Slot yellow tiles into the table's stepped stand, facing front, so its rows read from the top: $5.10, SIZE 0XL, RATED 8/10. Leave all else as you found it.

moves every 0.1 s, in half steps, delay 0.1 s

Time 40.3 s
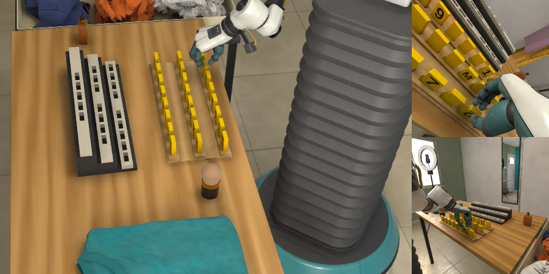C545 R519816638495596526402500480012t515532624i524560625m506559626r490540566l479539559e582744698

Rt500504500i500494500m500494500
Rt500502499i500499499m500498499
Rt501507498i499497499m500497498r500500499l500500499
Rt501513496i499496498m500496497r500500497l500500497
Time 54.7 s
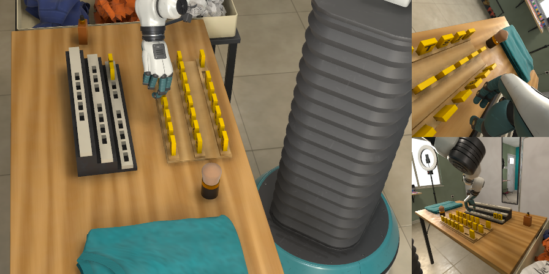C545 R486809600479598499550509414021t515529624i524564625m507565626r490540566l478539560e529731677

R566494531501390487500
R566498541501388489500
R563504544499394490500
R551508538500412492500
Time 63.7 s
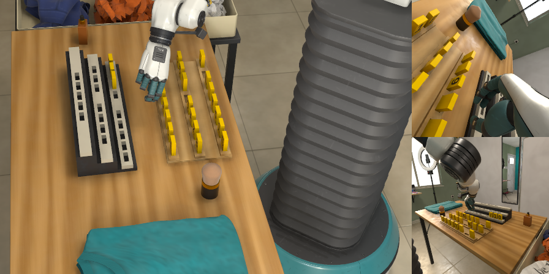C545 R483809594471596496513499401021t515529624i524565625m507565625r490540566l478539559e537737681

R557496448497418505500
R560496445495412505500
R565496440495404505500
R570498434493396506500
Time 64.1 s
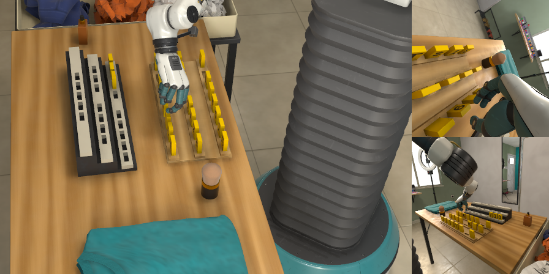C545 R494809584473594479560500420021t515529624i524565625m507565625r490540566l478539559e535740673

R574498427491386504500
R571502430490390503500
R562506436492402502500
R546510455496432499500
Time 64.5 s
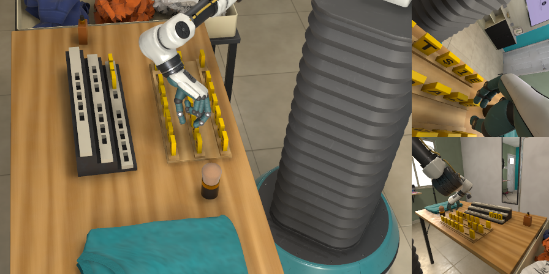C545 R510810569497591458600500493021t515529624i524565625m507565625r490540566l478539559e539751648

R526508475498462499500
R512504491500484500500
hold
hold
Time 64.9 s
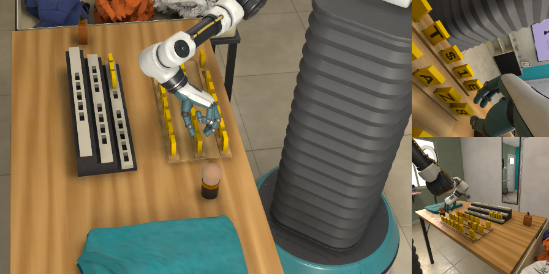C545 R515811563508590456598500518021t515529624i524565625m507565625r490540566l478539559e542753632

hold
R502508499
R502518501502500499500t500504500i500497500m500496500
R502526501
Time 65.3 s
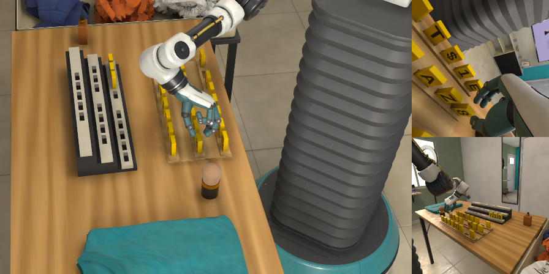C545 R515813564508590457598500518021t515529624i524565625m507565625r490540566l478539559e542753631

R500526500t500504500m500496500
R502520501500502500500t500504500i500497500m500495500
R502510501
R502504501t500504500i500497500m500495500
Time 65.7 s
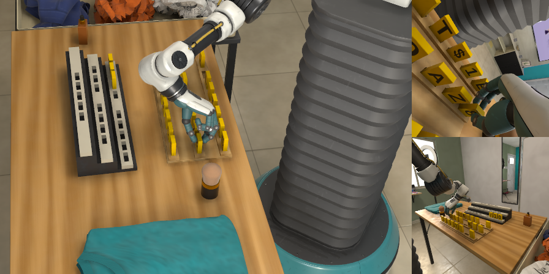C545 R515818564508590457598500517011t515534624i524561625m507559625r490540566l478539559e543753629

Rt500499500i500497500m499500500
Ri500497501
Ri500496501m500501500
Rt501505499i499500500m500497499
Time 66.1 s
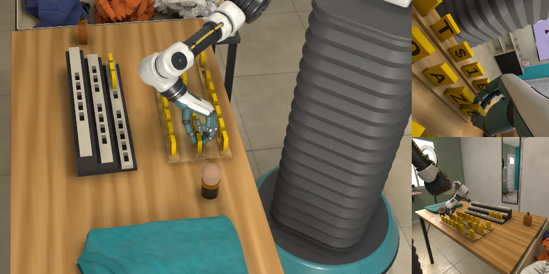C545 R515819564508590457598500517010t515533624i524558626m506559625r490540566l478539559e543754628

Rt501510497i499498498m500495498r500500498l501501498
R502492499t501515496i499496497m500493497r500500497
R502482499t501513496l501501497
R501458502r500500497
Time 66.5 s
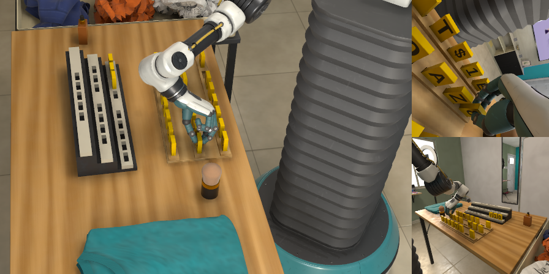C545 R515818564508590457598500517007t515536624i524558625m507558625r490540564l479540557e543754628

R499426504500504500500t500511496m499493497r500500497l500500498
R489402513500522500500r500500497l500500498
R474394525500548500500r500500497l500500498
R462410539499568498500
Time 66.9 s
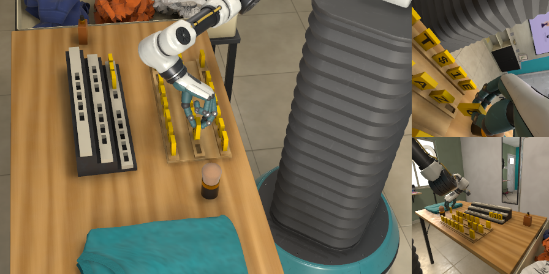C545 R513803565503590457600500507006t515536624i524558625m506558625r490540560l479540555e540752637

R456442544498580499500r500501497l500501498
R454470545498588499500
R451488542498590499500
R448500540498590501500r499501499l500501498
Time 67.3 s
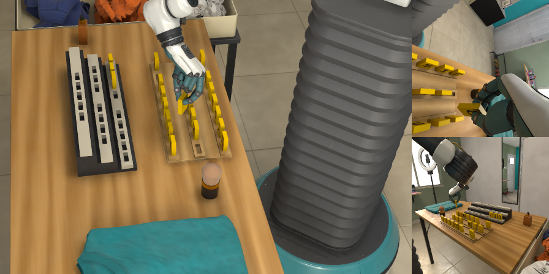C545 R504793574482590461591500458006t515536624i524558625m506557625r490541558l479541553e530739666

R450504538498584501500
R455504532498576501500
R456504530498572501500r500501499
R456504530499572502500
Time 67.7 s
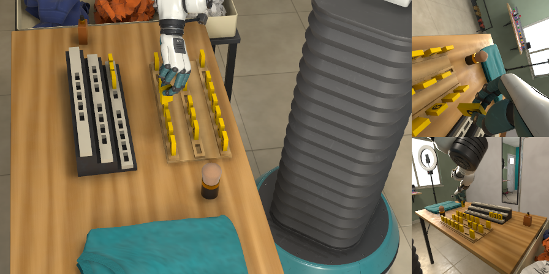C545 R493793582464590478552499414006t515536624i524558625m506557625r490542557l478542551e529728681

R455502532499572502500
R453504533499574502500
R444506537501586502500
R433506544501600502500
